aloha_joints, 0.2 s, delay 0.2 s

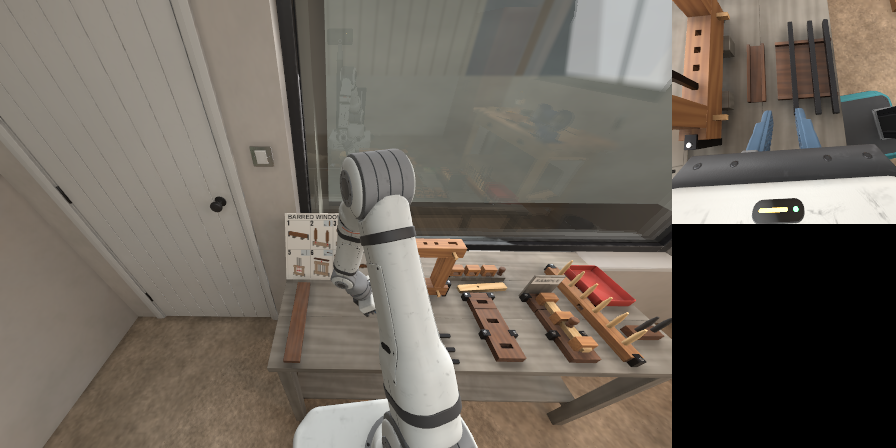R joints -11 36 131 -58 41 -20, 429 -55 907, -6 -58 -81, -100 10 0, 28. Torso joints 569. Base. Camera 10 142 1613, 78 -8 -62, -10 -100 0
[-0.191, 0.630, 2.278, -1.010, 0.717, -0.346, 0.25, 0.569, 0.000, 0.000, 0.000]

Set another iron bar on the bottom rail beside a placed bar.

[-0.278, 0.920, 2.219, -1.176, 0.778, -0.007, 0.25, 0.569, 0.000, 0.000, -0.001]
